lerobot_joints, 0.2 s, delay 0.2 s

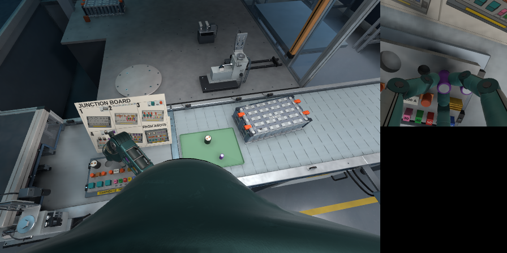R joints -40 13 87 26 -69 137, 382 309 66, 1 0 -100, -17 -99 0, 15, tips 0 -16 152, 14 8 152, -14 8 152. Torso joints 827. Base. Camera 96 -5 855, 50 -4 -87, -8 -100 0
{"j1.pos": -39.6, "j2.pos": 12.8, "j3.pos": 86.9, "j4.pos": 26.4, "j5.pos": -69.0, "j6.pos": 136.6, "grip.pos": 10, "thumb_x.pos": 0.0, "thumb_y.pos": -15.8, "thumb_z.pos": 152.2, "index_x.pos": 14.4, "index_y.pos": 8.3, "index_z.pos": 152.2, "middle_x.pos": -13.6, "middle_y.pos": 7.9, "middle_z.pos": 152.0, "t1.pos": 827.3, "forward.pos": 0.0, "left.pos": 0.0, "turn_left.pos": 0.0}

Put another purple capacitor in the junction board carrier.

{"j1.pos": -39.6, "j2.pos": 12.8, "j3.pos": 85.0, "j4.pos": 26.8, "j5.pos": -67.3, "j6.pos": 135.7, "grip.pos": 1, "thumb_x.pos": 0.0, "thumb_y.pos": -9.2, "thumb_z.pos": 149.5, "index_x.pos": 6.2, "index_y.pos": 3.7, "index_z.pos": 148.2, "middle_x.pos": -6.4, "middle_y.pos": 3.7, "middle_z.pos": 148.1, "t1.pos": 827.3, "forward.pos": 0.0, "left.pos": 0.0, "turn_left.pos": 0.0}
